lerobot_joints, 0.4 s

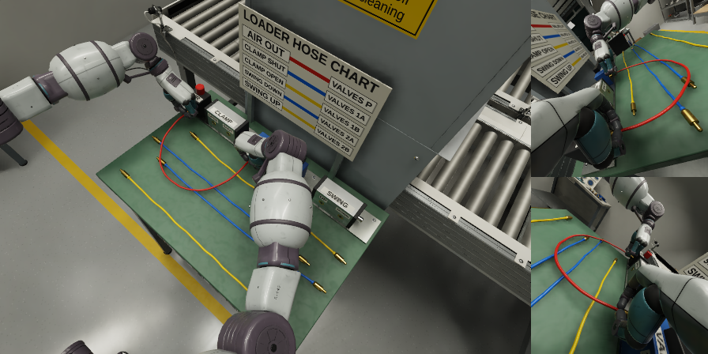R joints 89 17 -61 61 90 -62 -58, 886 46 894, 13 10 -99, 8 99 11, 0, tips 25 44 134, 28 65 136, 9 55 87. L joints 89 40 -59 52 107 -74 -78, 881 337 891, 8 -8 -99, -21 97 -10, 0, tips 24 -50 133, 29 -64 135, 8 -56 77. Torso joints 470. Base. Camera 461 -324 1746, 42 29 -86, 65 -76 6
{"right_j1.pos": 88.6, "right_j2.pos": 17.5, "right_j3.pos": -61.5, "right_j4.pos": 60.5, "right_j5.pos": 89.9, "right_j6.pos": -62.3, "right_j7.pos": -58.4, "right_grip.pos": 0, "right_thumb_x.pos": 24.6, "right_thumb_y.pos": 44.1, "right_thumb_z.pos": 134.0, "right_index_x.pos": 27.7, "right_index_y.pos": 64.6, "right_index_z.pos": 136.0, "right_middle_x.pos": 8.6, "right_middle_y.pos": 54.5, "right_middle_z.pos": 87.5, "left_j1.pos": 88.5, "left_j2.pos": 40.0, "left_j3.pos": -58.6, "left_j4.pos": 52.5, "left_j5.pos": 106.7, "left_j6.pos": -73.8, "left_j7.pos": -78.1, "left_grip.pos": 0, "left_thumb_x.pos": 24.4, "left_thumb_y.pos": -49.8, "left_thumb_z.pos": 133.4, "left_index_x.pos": 29.2, "left_index_y.pos": -64.4, "left_index_z.pos": 135.4, "left_middle_x.pos": 8.4, "left_middle_y.pos": -56.4, "left_middle_z.pos": 77.4, "t1.pos": 469.9, "forward.pos": 0.0, "left.pos": 0.0, "turn_left.pos": 0.0}

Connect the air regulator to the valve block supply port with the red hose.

{"right_j1.pos": 88.7, "right_j2.pos": 17.3, "right_j3.pos": -61.4, "right_j4.pos": 60.1, "right_j5.pos": 90.0, "right_j6.pos": -62.4, "right_j7.pos": -58.7, "right_grip.pos": 7, "right_thumb_x.pos": 23.6, "right_thumb_y.pos": 37.3, "right_thumb_z.pos": 134.0, "right_index_x.pos": 25.9, "right_index_y.pos": 80.1, "right_index_z.pos": 135.7, "right_middle_x.pos": 8.6, "right_middle_y.pos": 54.5, "right_middle_z.pos": 91.9, "left_j1.pos": 88.5, "left_j2.pos": 40.0, "left_j3.pos": -58.6, "left_j4.pos": 52.4, "left_j5.pos": 106.7, "left_j6.pos": -73.9, "left_j7.pos": -78.2, "left_grip.pos": 8, "left_thumb_x.pos": 23.6, "left_thumb_y.pos": -35.9, "left_thumb_z.pos": 134.8, "left_index_x.pos": 25.8, "left_index_y.pos": -79.7, "left_index_z.pos": 135.6, "left_middle_x.pos": 8.4, "left_middle_y.pos": -54.4, "left_middle_z.pos": 87.7, "t1.pos": 469.8, "forward.pos": -0.1, "left.pos": 0.0, "turn_left.pos": 0.0}
